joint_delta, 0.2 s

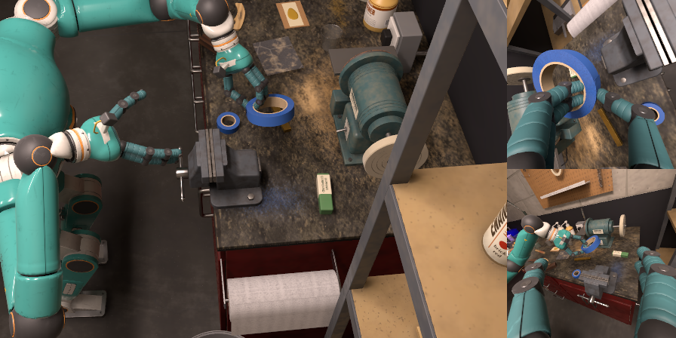R joints 43 88 58 141 -84 78 -35, 396 -239 1147, 85 44 -29, 39 -89 -22, 126, tips 0 -75 146, 12 74 147, -12 74 147. L joints 111 39 -39 89 -106 88 -141, 608 -50 978, 35 -49 -80, -77 34 -54, 13, tips 0 14 142, 12 -16 144, -12 -16 145. Torso joints 320. Camera 476 -992 2060, 9 57 -82, 99 -11 3

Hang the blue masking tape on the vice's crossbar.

R500501500500500500501500 L473498540561519452517487t500476487i500521491m500521491
